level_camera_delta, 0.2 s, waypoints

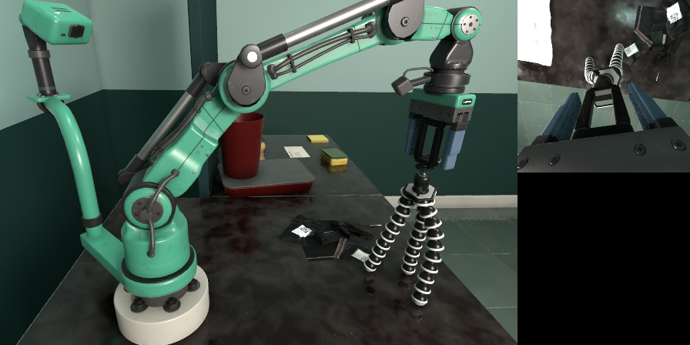R 263 161 467, 1 100 0, -38 1 92, 56. Camera 416, 1 39 92, 100 -2 0

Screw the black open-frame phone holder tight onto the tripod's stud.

R500500500500500500460
